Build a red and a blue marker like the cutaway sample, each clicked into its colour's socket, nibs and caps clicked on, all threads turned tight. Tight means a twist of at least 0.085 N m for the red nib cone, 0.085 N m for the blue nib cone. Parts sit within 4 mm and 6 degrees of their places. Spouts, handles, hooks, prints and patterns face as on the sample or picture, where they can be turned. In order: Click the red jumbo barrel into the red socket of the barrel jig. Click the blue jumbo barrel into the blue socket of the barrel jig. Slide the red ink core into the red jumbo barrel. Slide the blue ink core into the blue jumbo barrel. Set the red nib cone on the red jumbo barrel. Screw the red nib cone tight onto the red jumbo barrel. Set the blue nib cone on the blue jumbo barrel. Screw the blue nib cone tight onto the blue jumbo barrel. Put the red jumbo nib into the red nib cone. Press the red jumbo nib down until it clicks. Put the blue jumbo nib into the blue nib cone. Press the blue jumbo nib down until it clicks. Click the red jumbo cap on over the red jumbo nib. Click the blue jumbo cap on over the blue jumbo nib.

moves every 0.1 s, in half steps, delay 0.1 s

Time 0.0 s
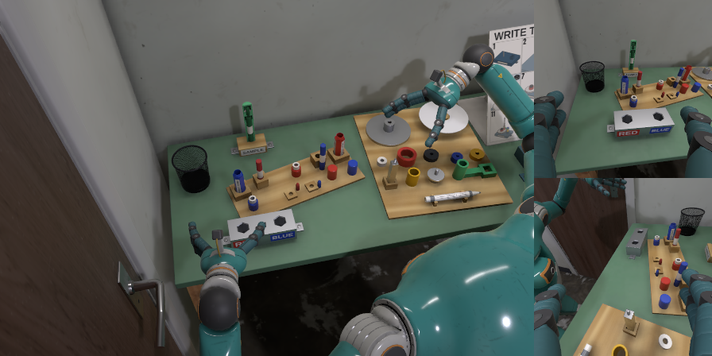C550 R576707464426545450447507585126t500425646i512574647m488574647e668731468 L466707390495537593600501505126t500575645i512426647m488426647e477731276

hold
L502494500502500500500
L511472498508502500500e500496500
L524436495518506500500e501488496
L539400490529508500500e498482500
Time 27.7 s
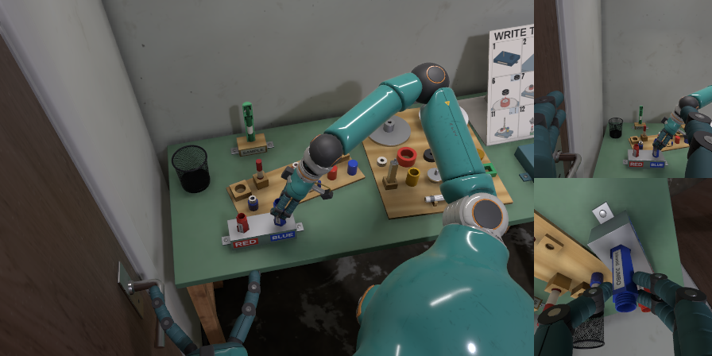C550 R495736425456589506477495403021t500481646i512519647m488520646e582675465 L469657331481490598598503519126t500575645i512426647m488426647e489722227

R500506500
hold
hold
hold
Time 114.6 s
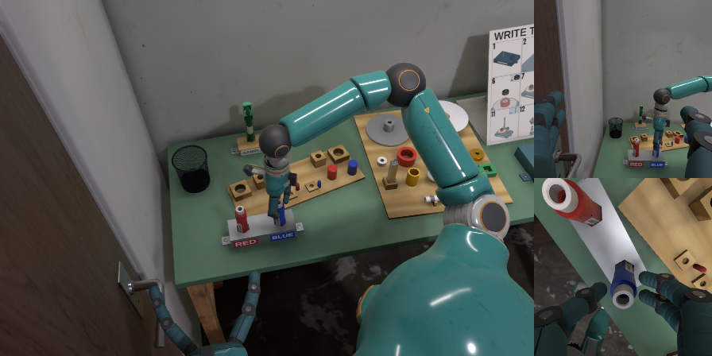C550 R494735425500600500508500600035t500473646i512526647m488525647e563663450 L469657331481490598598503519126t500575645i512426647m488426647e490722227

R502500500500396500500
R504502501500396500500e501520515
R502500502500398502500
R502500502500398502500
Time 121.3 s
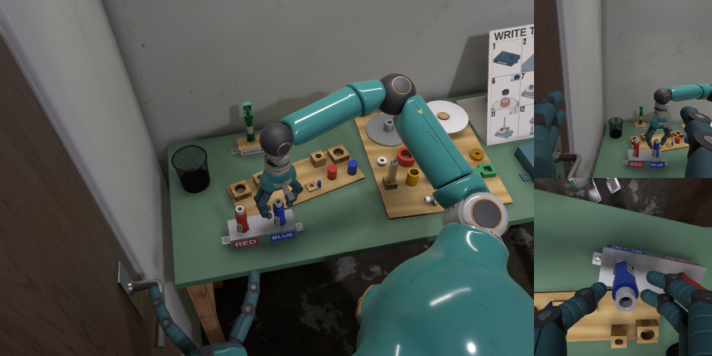C550 R494735425500600499410499457042t500473645i512536647m488527647e562676458 L469657331481490598598503519126t500575645i512426647m488426647e490722227

R502452502499490506500i500491500
R503440507498484508500e523476499
R508452520498478510500
R512476531497474514500
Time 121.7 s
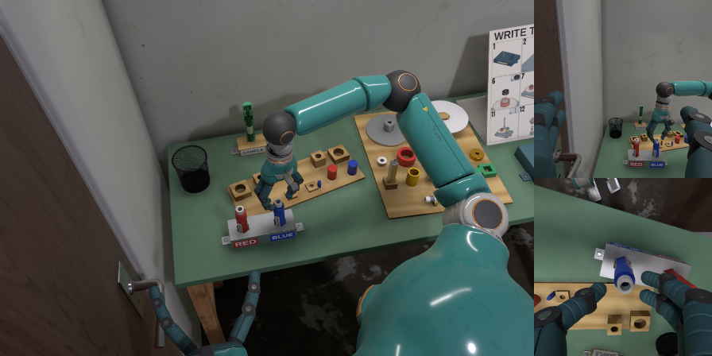C550 R495725426495600498414495449037t500473645i512527647m488526647e567672459 L469657331481490598598503519126t500575645i512426647m488426647e490722227

R515502544499472516500
R518516553499472516500
R520522553499470516500
R521524555501470516500
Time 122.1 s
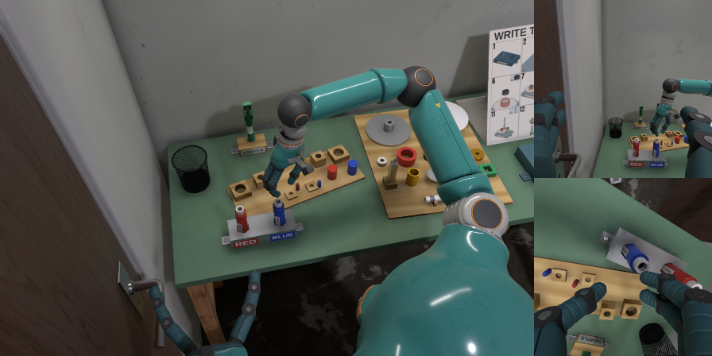C550 R498725436485599494428485432037t500473645i512527647m488526647e579678466 L469657331481490598598503519126t500575645i512426647m488426647e490722227

R521524555503470517500
R521524555502470519500e559522519
R521524555502470519500
R519524555505472517500
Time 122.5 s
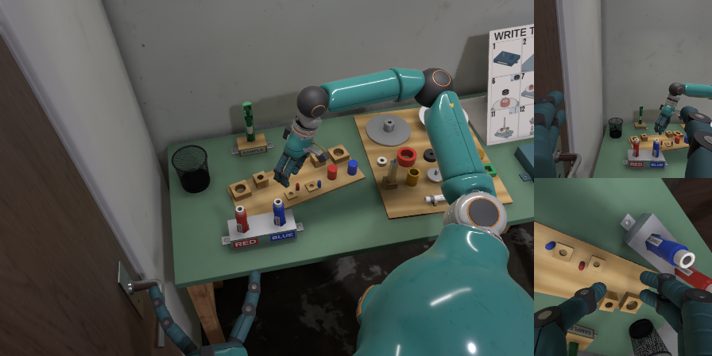C550 R502730448473596490448477418037t500473645i512527647m488526647e592683470 L469657331481490598598503519126t500575645i512426647m488426647e490722227

R520528551507472518500
R517532544507472518500
R511546533505476515500
R507558518503482513500
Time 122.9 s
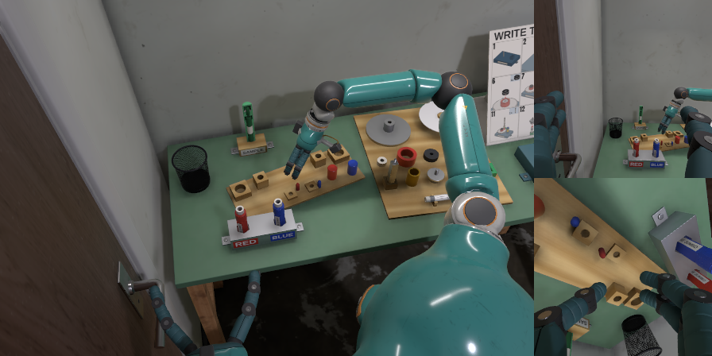C550 R506737458463592487470475408037t500473645i512527647m488526647e603689472 L469657331481490598598503519126t500575645i512426647m488426647e490722227

R503550507502488509500
R502534502503492505500
R500518500
hold
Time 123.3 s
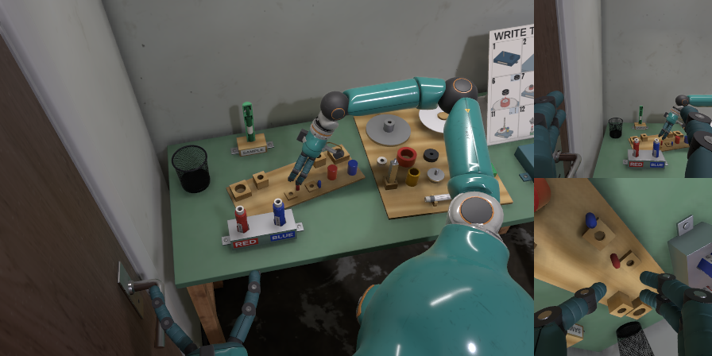C550 R506747460459590485479475405037t500473645i512527647m488526647e605693473 L469657331481490598598503519126t500575645i512426647m488426647e490722227

hold
hold
R500508500498500502500t500505500i500495500m500495500
R498518500
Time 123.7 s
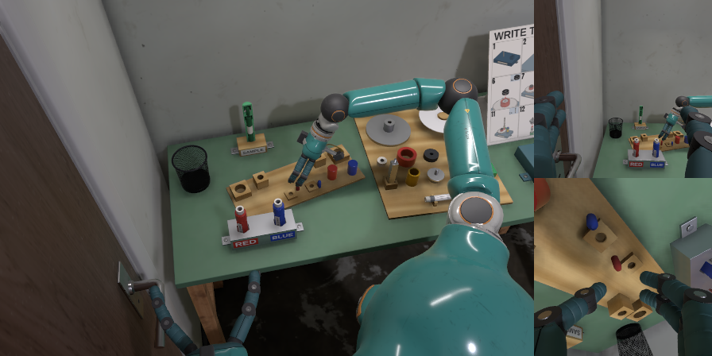C550 R506748460459590485480475405036t500473645i512526647m488526647e605693473 L469657331481490598598503519126t500575645i512426647m488426647e490722227

R498528500i500495500m500495500
R498532498i500498500m500498500e498506502
R500530498t500507498i500495498m500494498e496504501
R500522500t500502499i500498499m500498499e498500500
